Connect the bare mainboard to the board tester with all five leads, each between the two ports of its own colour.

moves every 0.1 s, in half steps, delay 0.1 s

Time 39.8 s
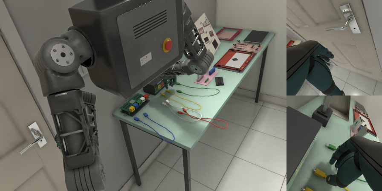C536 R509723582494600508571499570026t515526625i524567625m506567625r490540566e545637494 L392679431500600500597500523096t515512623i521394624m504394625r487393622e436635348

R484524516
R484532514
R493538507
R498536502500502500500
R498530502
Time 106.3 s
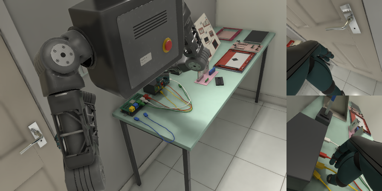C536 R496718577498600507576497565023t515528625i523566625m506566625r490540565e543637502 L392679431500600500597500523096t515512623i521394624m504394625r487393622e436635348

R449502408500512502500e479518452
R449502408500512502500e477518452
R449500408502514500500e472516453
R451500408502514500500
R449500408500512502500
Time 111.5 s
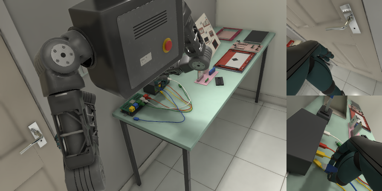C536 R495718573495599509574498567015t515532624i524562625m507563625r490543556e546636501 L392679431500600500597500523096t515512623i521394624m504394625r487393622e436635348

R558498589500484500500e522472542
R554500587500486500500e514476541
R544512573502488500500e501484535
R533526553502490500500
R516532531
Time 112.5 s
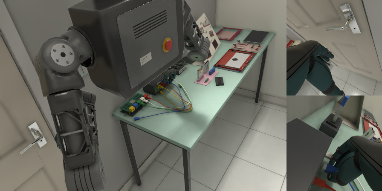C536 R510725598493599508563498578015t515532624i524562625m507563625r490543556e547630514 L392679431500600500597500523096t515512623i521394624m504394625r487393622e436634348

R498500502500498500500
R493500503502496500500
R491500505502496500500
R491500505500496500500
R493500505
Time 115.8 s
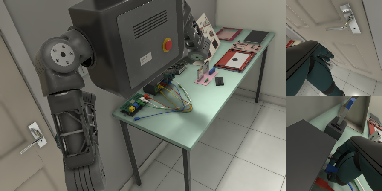C536 R509726600492599509557498582015t516532624i524562625m506562624r490543556e547630514 L392679431500600500597500523096t515512623i521394624m504394625r487393622e436634348

R494496501
R492494501
R494494501502498500500
R496494499
R496496499
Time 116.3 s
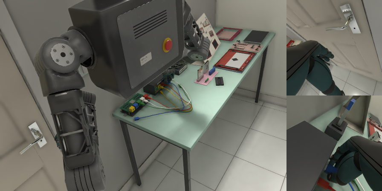C536 R508725600492599509557497582015t515531625i523562625m506562624r490543556e547630514 L392679431500600500597500523096t515512623i521394624m504394625r487393622e437634348

R496498501
R495502505
R493502505500502502500
R491500505
R491500505t503513496i499495499
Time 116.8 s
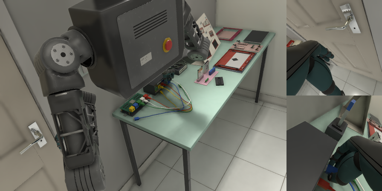C536 R507725600492599509557497582015t513532625i523561625m506562625r490543556e546630514 L392679431500600500597500523096t515512623i521394624m504394625r487393622e436634348

hold
hold
R500500498t505513496
R507500493
R511500492500498500500
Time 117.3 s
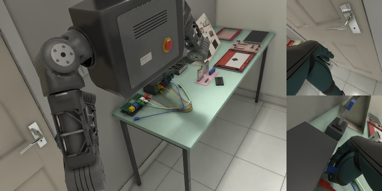C536 R507725600492599509557497582015t513532624i523561625m506563625r490543556e546630514 L392679431500600500597500523096t515512623i521394624m504394625r487393622e437634348

R515500492e516492500
R511500494t501512497i499493498
hold
hold
hold
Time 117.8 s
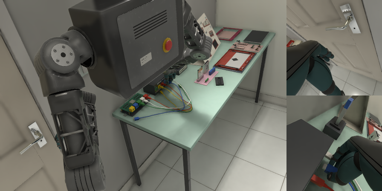C536 R510725598491599509556497582015t515532624i523562626m507562625r490543556e549629513 L392679431500600500597500523096t515512623i521394624m504394625r487393622e437635348

R496498501502502500500
R492496503502502502500
R492496503502502502500
R493496503502502502500
R493498503500502502500
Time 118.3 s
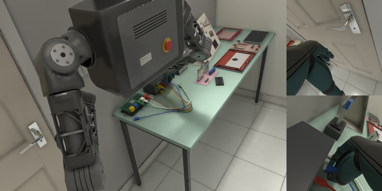C536 R508724599491599510558497582015t515532625i523562626m507562625r490543556e549629513 L392679431500600500597500523096t515512623i521394624m504394625r487393622e436635348

R493500503
R497502504
R499504504
R499504504
R499504504
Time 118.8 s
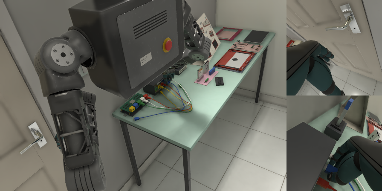C536 R507725599490599510558498581015t515532625i523562626m507562625r490543556e548630514 L392679431500600500597500523096t515512623i521394624m504394625r487393622e436635348

R499504504
R499504504
R499504504
R499504504
R497502504
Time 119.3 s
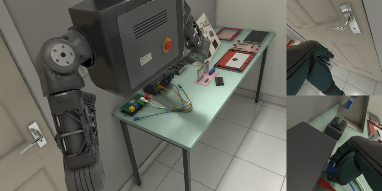C536 R508725600490599510558498581015t514531625i523561625m506561624r490543556e547630514 L392679431500600500597500523096t515512623i521394624m504394625r487393622e436635348

R493500503
R492498503500502500500
R490496503502502502500
R490498503
hold
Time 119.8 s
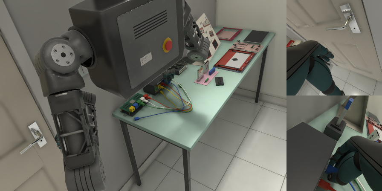C536 R507725600490599511559497580015t514531625i523561625m506562624r490543556e546631514 L392679431500600500597500523096t515512623i521394624m504394625r487393622e436635348

hold
R487498504500502502500t504516495i500493497m500494497
R485498504t504522492i499490496m499491496
R483498506502502500500t505522492i499489496
R483498508m499490496
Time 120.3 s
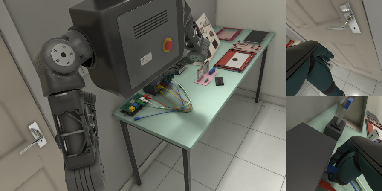C536 R507725600490599511561497580015t513533624i523562625m506563624r490543556e546631514 L392679431500600500597500523096t515512623i521394624m504394625r487393622e436635348

hold
hold
R487498504
R489498504500498502500
hold
hold
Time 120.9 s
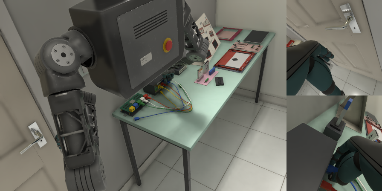C536 R507725600491599511561497579014t513533624i523562625m505563624r490543556e545631514 L392679431500600500597500523096t515512623i521394624m504394625r487393622e436635348

R487498504501500504500t507525490i498486495m500488495
R485498504501502504500t507529487i498484494m500486494
R479496505501504504500t507530487
R473496508501504504500m500485494
R466496511503504505500
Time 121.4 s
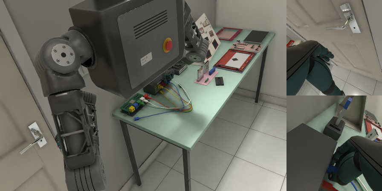C536 R506725600491599511563497578014t513534624i524562625m506563624r490543556e544632514 L393679431500600500597500523096t515512623i521394624m504394625r487393622e436635348

R461494515503504505500
R461494515503502505500
R457492516503502507500t506530486i498484494m499486494
R456492514
R460492512
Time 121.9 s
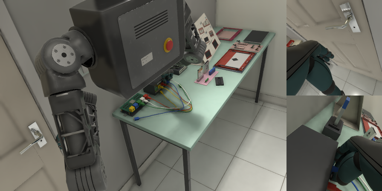C536 R505725601491599513567496574013t511535623i523562625m506564625r490543556e541633514 L393679431500600500597500523096t515512623i521394624m504394625r487393622e436635348

R473494508501490506500
R485496506499486504500
R496498501500486502500
R504498501500488500500
R504498501498492500500
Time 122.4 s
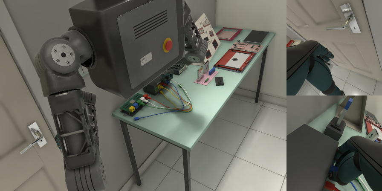C536 R506725601490599512562497579014t514535624i524563625m506563625r490543556e543632514 L392679431500600500597500523096t515512623i521394624m504394625r487393622e437635348

hold
Rt503530486
hold
Rt501523491i498487496m499490496
Rt500508498i499496499m500496499
Rt500499500i500501500m500501500
R502500500t500497500i500503500m500503500
Rt500497500i500504500m500504500
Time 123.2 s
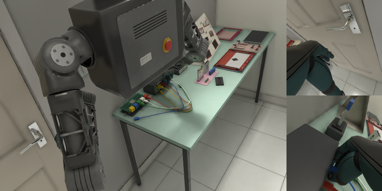C536 R506725601490599511560497580016t515532624i523564626m506563625r490543556e545631514 L392679431500600500597500523096t515512623i521394624m504394625r487393622e437635348

Rm500504500
hold
Ri501502500m500504501
R502500500m500504501e505494505
R502490500i500501500m500505501
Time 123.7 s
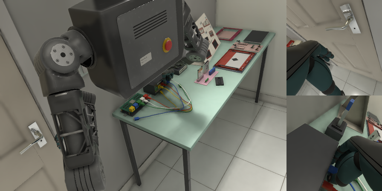C536 R506725601490599511560497580022t515530624i524568626m506565624r490543556e545631514 L392679431500600500597500523096t515512623i521394624m504394625r487393622e436635348

R503480496500498500500
R495470481500494500500t500498500i500499500m500501501r500499502
R485468461500490500500i500498500m500497500r500499505
R469480439498484500500m500497500r500499505
R453494422498476498500r500499506
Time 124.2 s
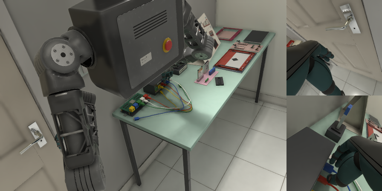C536 R504718595490599510555497583024t514528624i524567626m506568625r490542559e551628512 L392679431500600500597500523096t515512623i521394624m504394625r487393622e436635348

R444500413498474498500t501499500r500499505e520496477
R444502411498474498500r500499504e517496480
R446500413498474498500
R444500413498472498500
R444502413498472498500r500500501
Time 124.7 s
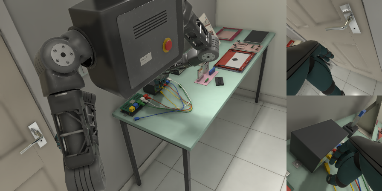C536 R490718571490599507533497594025t515527624i524566626m506567625r490540565e556628506 L392679431500600500597500523096t515512623i521394624m504394625r487393622e436635348

R446502413498474498500e502504484
R446500413496474497500
R444500415498474498500
R442500413498474500500
R444500413498472498500e490510484
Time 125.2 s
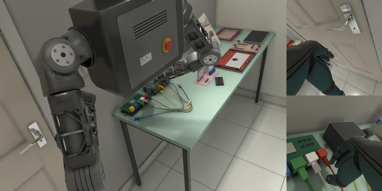C536 R475718548492600503509497600025t515527624i524566626m506567625r490541566e556630500 L392679431500600500597500523096t515512623i521394624m504394625r487393622e436635348

R446500415498472498500e488512488
R447502417498474498500e484514486
R453506422496478497500e480516483
R461512436498484500500e480514483
R474516460500490500500
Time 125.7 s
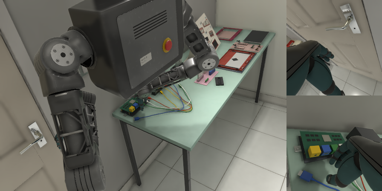C536 R461719525494600500486499599025t515527624i524566626m506567625r490541566e552634495 L392679431500600500597500523096t515512623i521394624m504394625r487393622e436635348

R485518478
R494512489
hold
hold
hold
hold
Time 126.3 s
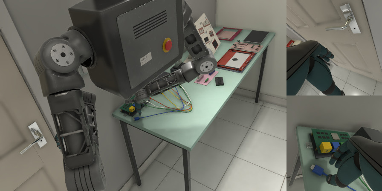C536 R458722521494600500483499599025t515527624i524566626m506567625r490541566e549636493 L392679431500600500597500523096t515512623i521394624m504394625r487393622e436635348

R492510503t500498500i500502500m500502500
R481518503
R473526502500498502500
R478532501
R486534502
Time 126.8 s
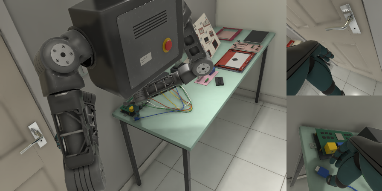C536 R454727521493600500482499598028t515525624i524568626m506569625r490541566e545638492 L392679431500600500597500523096t515512623i521394624m504394625r487393622e436635348

R492534501
R498530500
R500522500
R502512500
hold
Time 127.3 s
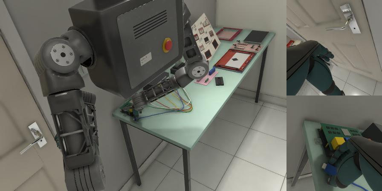C536 R452734521493600500482499598029t515525624i524568626m506569625r490541566e540640491 L392679431500600500597500523096t515512623i521394624m504394625r487393622e436635348

hold
R500500500
Rt500505500i500494500m500495500
R500504502
R499504504t500505500i500494500m500495500
R500504502t500504500i500494500m500496500
Rt500504500i500494500m500496501
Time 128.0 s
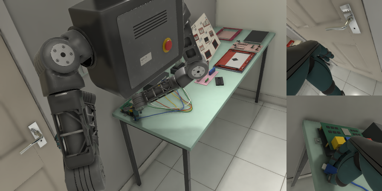C536 R452735522493600500482499598019t515529624i524563626m506564625r490541566e539640491 L392679431500600500597500523096t515512623i521394624m504394625r487393622e436635348

Rt500500499i500499500m500496501
Rt500505499i499497499m500500499
Rt501511497i499496498m500499498r500500498
R501502496498502500500t501515496i499493498m500497498r500500497
R500492498m500495498
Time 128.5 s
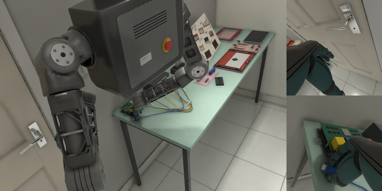C536 R452735522493600500482499598017t515529624i524560626m506562625r490541566e539640491 L392679431500600500597500523096t515512623i521394624m504394625r487393622e436635348

R500480500i499492497r500500497
R503466505500506500500m499494498r500500497e513494506
R505458509500514500500
R508470511502522500500t502513497i498493498r500500497
R510488514502530500500
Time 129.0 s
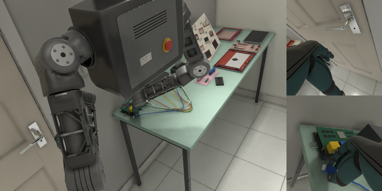C536 R453728523493600500488500599015t514531624i524560625m506562625r490541561e542639491 L392679431500600500597500523096t515512623i521394624m504394625r487393622e436635348

R512498516500536498500m500495498r500501497
R512498518500536498500
R510498518502536498500
R512498518502536500500r500501498
R510498518502534500500e475508488
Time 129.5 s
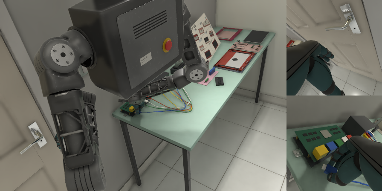C536 R456726527494600503519499598015t515531624i524560626m506562625r490542557e537642485 L392679431500600500597500523096t515512623i521394624m504394625r487393622e436635348

R512498518502534498500e475508492
R511496520502536498500e473508492
R510496518500536500500e475506502
R510498516500532500500e480504515
R508498515502526498500e482504512
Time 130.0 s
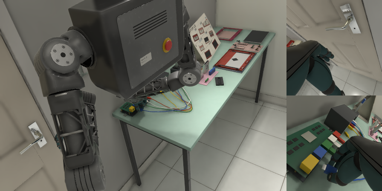C536 R459726532495600505550498586015t515531624i524560626m506562625r490542556e530644483 L392679431500600500597500523096t515512623i521394624m504394625r487393622e436635348

R507500509502518498500e489502508
R503500505500512500500e494500511
hold
hold
hold
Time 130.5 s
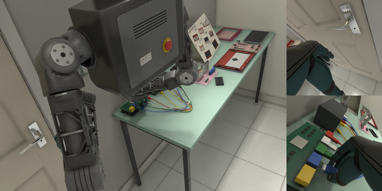C536 R461725535496600507563497578015t515531624i524560626m506562625r490542556e528644486 L392679431500600500597500523096t515512623i521394624m504394625r487393622e436635348

R495498503500502500500
R493498507500504500500
R491500507500506500500
R493500505e494500513
R495500505e498500516
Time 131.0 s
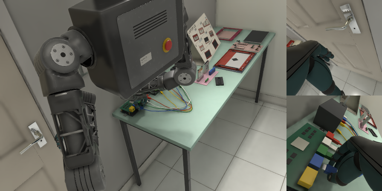C536 R459725536496600507565497576015t515531624i524560626m506562625r490542556e526645486 L392679431500600500597500523096t515512623i521394624m504394625r487393622e436635348

R497500506e499500508
R496498501
R494496497
R494496501500502502500e499500508
R493500503e498498514
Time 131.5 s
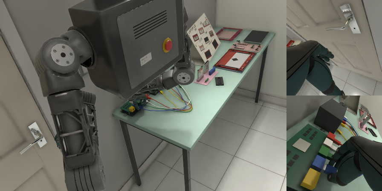C536 R458725536497600507566497575015t515531624i524561626m506562625r490542556e525645488 L392679431500600500597500523096t515512623i521394624m504394625r487393622e436635348

R493500505e496498512
R493500505t504512496i499492497r499501500
hold
hold
hold
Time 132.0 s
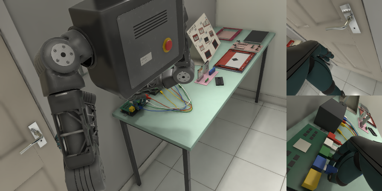C536 R458725537496600507566498575015t514531624i524560626m506562625r489543556e524644490 L392679431500600500597500523096t515512623i521394624m504394625r487393622e436634348

R489498504502502502500t504515496i498491497m499493497
R487498506502504502500t505521493i498488496m499490496
R487498508t505522493i498487496
R489498508m500490496
R489498508t505522492i498487495
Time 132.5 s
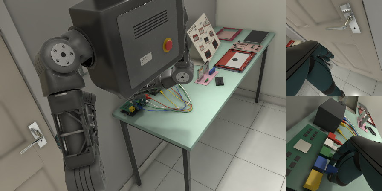C536 R457725537496600507568497574014t514532624i524560626m506562624r489543556e523645490 L392679431500600500597500523096t515512623i521394624m504394625r487393622e436634348

R489498506
hold
R491500505500498502500
hold
hold
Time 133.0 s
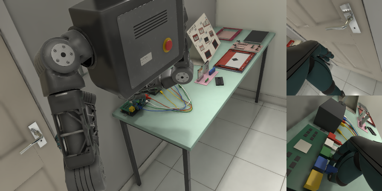C536 R457725537496600507568498574014t514532624i524560626m506561624r489543556e523645490 L392679431500600500597500523096t515512623i521394624m504394625r487393622e436634348

hold
R491498505502500502500t506529488i497484493m500487494
R489498504502502502500t506530487i497483493m500486494
R483496506502504502500
R476496509501504504500t506530487
R470496512501504504500e480502511
R468496513503504505500e479500517
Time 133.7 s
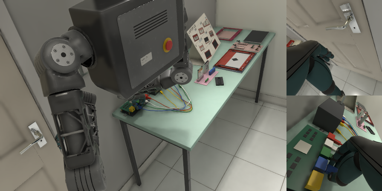C536 R457725537496600507570497572014t514532624i523561626m507562624r489543556e521645490 L393679431500600500597500523096t515512623i521394624m504394625r487393622e436635348

R463494515503504507500t505530487e479500519
R459494516e479500519
R459494514501500506500e482500514
R464494511
R477496507501494506500
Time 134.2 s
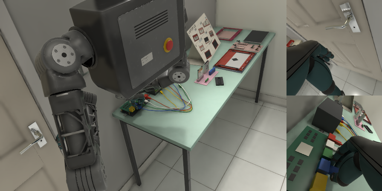C536 R455725538498600508573496569013t509534623i523561626m507563625r489543556e518645493 L393679431500600500597500523096t515512623i521394624m504394625r487393622e436635348

R490496503499488506500e519500493
R502498500497486504500e525498492
R508500497498488502500
R508500497
Rt504530487m498486494
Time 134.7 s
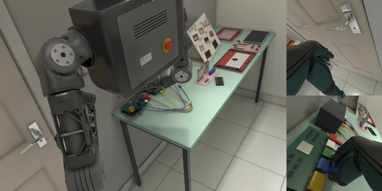C536 R456725538496600507567497574014t513533624i524561626m507562625r489543556e523644492 L392679431500600500597500523096t515512623i521394624m504394625r487393622e437635347

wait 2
R507502497t502516495i499491497m499493497
Rt501500500i501500500m501500500
R505502497t501498500i500502500m501502500
R505502497t500497500i499504500m501505500
Rt500496500i499505500m500506500r500499502
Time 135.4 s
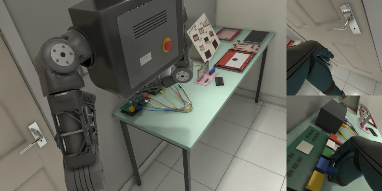C536 R456725538496600507567497575017t514530624i525562626m508563625r489543556e524644492 L392679431500600500597500523096t515512623i521394624m504394625r487393622e436635348

Rt501496500m499506501r500499505
Rt501498500m499506501
Rm498506501r501499505
R504498501t501500500m499507501r501499505
R506488499i500499499r500499504
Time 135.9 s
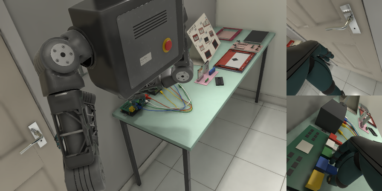C536 R457725537496600507567498575025t514527624i524567626m506566624r490542561e524644492 L392679431500600500597500523096t515512623i521394624m504394625r487393622e436635348

R514478504500502500500m499505502r500499503
R523468511498508500500m500501501
R538472528498516500500m500496500
R557484549498524500500m501495499
R570496563498528500500e522492517
